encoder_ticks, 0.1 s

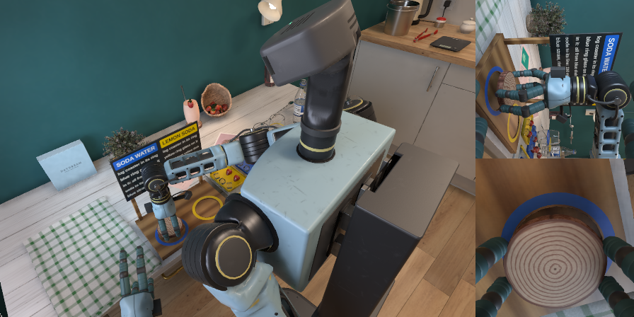R joints 60 -17 -76 50 -126 88 91, 447 137 50, 1 0 -100, -90 44 0, 72, tips 19 -44 131, 19 44 131, -19 45 131, -19 -44 131. L joints -42 -10 46 129 109 -72 90, 312 310 166, 86 -51 -7, 3 -8 100, 112, tips 19 66 131, 19 -66 131, -19 -66 131, -19 66 131. Torso joints 709. Base. Camera -126 384 823, 53 -54 -65, -73 -68 -4
2735,1849,1183,2616,610,3048,3079,72,19,-44,131,19,44,131,-19,45,131,-19,-44,131,1569,1936,2575,3511,3288,1225,3068,112,19,66,131,19,-66,131,-19,-66,131,-19,66,131,709,0,0,2048

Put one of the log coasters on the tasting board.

2725,1845,1175,2603,605,3033,3077,57,19,-34,131,19,28,130,-19,28,130,-19,-28,130,1569,1936,2575,3511,3288,1225,3067,112,19,66,131,19,-66,131,-19,-66,131,-19,66,131,709,0,0,2048
